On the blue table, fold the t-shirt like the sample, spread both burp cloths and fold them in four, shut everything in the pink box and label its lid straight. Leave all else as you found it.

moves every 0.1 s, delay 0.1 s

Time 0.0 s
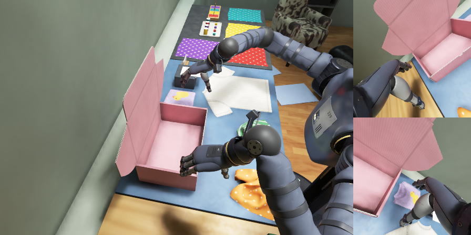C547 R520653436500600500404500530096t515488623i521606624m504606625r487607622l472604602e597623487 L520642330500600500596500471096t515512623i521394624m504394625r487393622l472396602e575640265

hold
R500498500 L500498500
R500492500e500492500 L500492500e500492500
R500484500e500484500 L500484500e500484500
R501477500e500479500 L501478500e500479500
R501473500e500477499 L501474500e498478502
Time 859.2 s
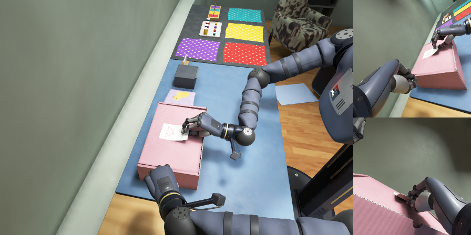C547 R507664384417552518450415516000t515539625i523549624m505550623r490542556l478541551e589650447 L490654327485592537533540415000t515458624i521449626m504450625r487449622l472447609e577603276

Lt503480490i499513494m501505497
R500500501 Lt502490496i500508497m500503499
R500500502500499500500 Lt501500499i501503499m499500500
R501500502500498500500 Lt501502500i501502499m499500500
R501500502500498500500
hold
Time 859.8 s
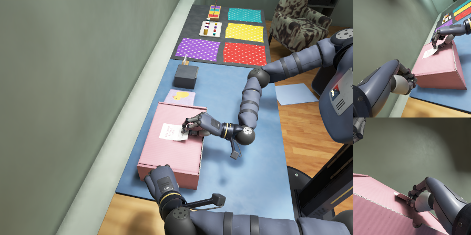C547 R507664385416552516450415515000t515539625i523549624m505550623r490542556l478541551e589650448 L490654327485592537533540415000t514458623i522449626m504450625r487449622l472447609e577603276

hold
hold
R500498501t500507498i499496498m500498499 Lm501500500
R499497500500501500500t500501500i500499500m500499500e497496499
R498497500t500499500i500501500m500501500 Li500502500
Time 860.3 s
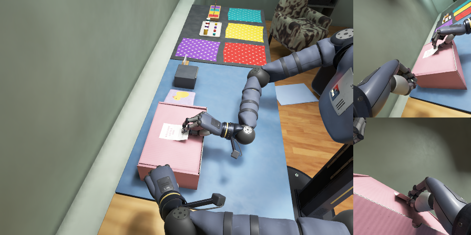C547 R507664385416552516450415515000t515538625i523549624m505550623r490542556l478541551e589650449 L490654327485592537533540415000t514458623i522449625m504450625r487449622l472447609e577603276

R498497500500501500500t500498500i500503500m500503500
R498497500500501500500t500497500i500504500m500504500
R499497499500501500500t500494500i500509501m500507501r500499501l500499501
Rt500491500i500511501m500509502r500499504l500499504
Rt500491499i500509501m501508502l500499503
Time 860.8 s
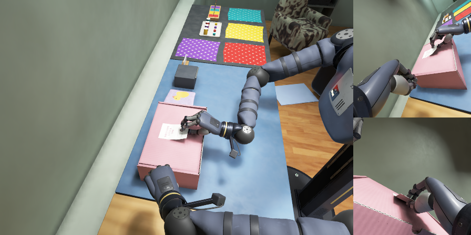C547 R506662385417552518450415516005t515534625i524554624m505555623r490542556l478541551e588649448 L490654327485592537533540415000t515459623i522449626m504450625r487449622l472447609e577603276

Ri500506500m501505501r500499507l501499506 Lt500498500
R500499500r500499505 Li499502499
Ri500501500m500502500r500499504l500499504
Rr500500502
Rt500501500l500500501
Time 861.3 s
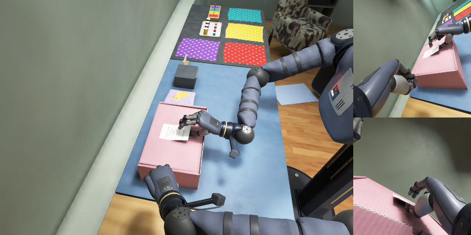C547 R506662385417552518450415516023t515526624i523564625m506564625r490540565l479539559e588649448 L490654327485592537533540415000t514458623i521449626m504450625r487449622l472447609e577603276

hold
Rt500502500
Rt500502500
hold
Rt500502500
